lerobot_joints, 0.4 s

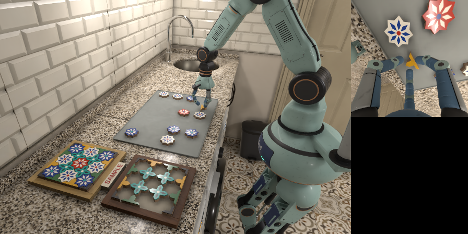R joints 39 27 117 5 32 25, 333 -270 49, -1 1 -100, 38 -92 -1, 30, tips 0 -23 146, 20 12 146, -20 12 146. Torso joints 316. Base. Camera 485 795 596, -1 -86 -51, -100 0 3
{"j1.pos": 38.5, "j2.pos": 27.4, "j3.pos": 117.4, "j4.pos": 5.4, "j5.pos": 32.5, "j6.pos": 24.6, "grip.pos": 21, "thumb_x.pos": 0.0, "thumb_y.pos": -23.2, "thumb_z.pos": 146.0, "index_x.pos": 19.6, "index_y.pos": 11.8, "index_z.pos": 146.2, "middle_x.pos": -19.6, "middle_y.pos": 11.6, "middle_z.pos": 146.3, "t1.pos": 315.6, "forward.pos": 0.0, "left.pos": 0.0, "turn_left.pos": 0.0}

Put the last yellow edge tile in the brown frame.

{"j1.pos": 40.2, "j2.pos": 28.9, "j3.pos": 116.0, "j4.pos": 4.8, "j5.pos": 32.3, "j6.pos": 26.0, "grip.pos": 21, "thumb_x.pos": 0.0, "thumb_y.pos": -23.2, "thumb_z.pos": 145.9, "index_x.pos": 19.1, "index_y.pos": 11.4, "index_z.pos": 146.1, "middle_x.pos": -19.2, "middle_y.pos": 11.3, "middle_z.pos": 146.3, "t1.pos": 315.7, "forward.pos": -0.1, "left.pos": 0.1, "turn_left.pos": 0.0}
